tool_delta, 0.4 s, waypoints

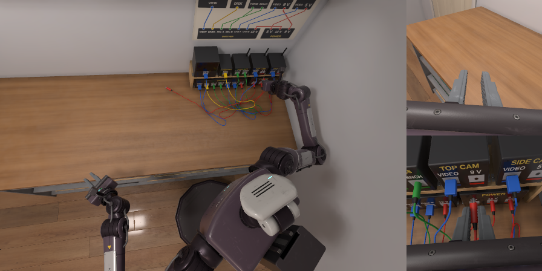R 475 988 675, -11 71 70, 99 1 14, 10. L -360 964 122, -72 42 55, 61 0 79, 21. Base. Camera 1149, 12 94 32, 99 -12 0

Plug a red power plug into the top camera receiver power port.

R517506524498501501490 L500500500500500500500 B500500500
